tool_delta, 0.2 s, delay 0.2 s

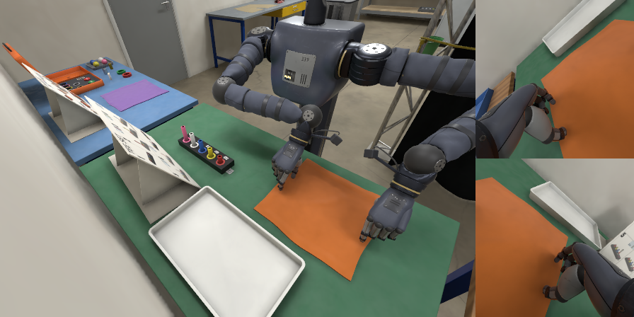R 133 565 478, 0 100 0, -70 0 -71, 35, tips 15 13 124, 15 83 125, 6 44 74, -10 40 66, -22 39 60. L 322 565 296, 0 100 0, 70 1 71, 35, tips 15 -13 125, 15 -82 126, 6 -43 75, -10 -40 66, -21 -39 60. Base. Camera 1401, -4 68 73, 100 6 0

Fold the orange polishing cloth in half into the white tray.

R500501506500499500465t502529494i503471495m500500497r500500497l501500498 L499500506500500500465t503469493i504532493m500500497r500500497l501500497 B500500500
